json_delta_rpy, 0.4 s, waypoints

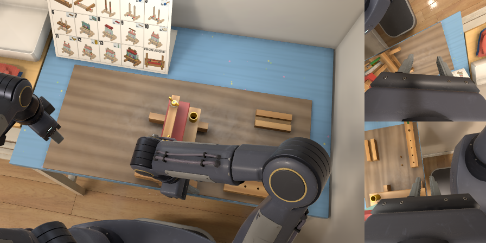R 286 -85 227, -3 -48 -88, -100 5 0, 22. L 342 301 309, -1 0 -100, 50 87 -1, 60. Base. Camera 110 -91 1166, 34 7 -94, 18 -98 -1

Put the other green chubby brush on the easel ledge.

{"right": {"position": {"x": 44.0, "y": -144.8, "z": -20.4}, "rotation": {"roll": -1.1, "pitch": -0.1, "yaw": -14.8}}, "left": {"position": {"x": -0.5, "y": -0.4, "z": 0.3}, "rotation": {"roll": 0.1, "pitch": 0.0, "yaw": 0.0}}}
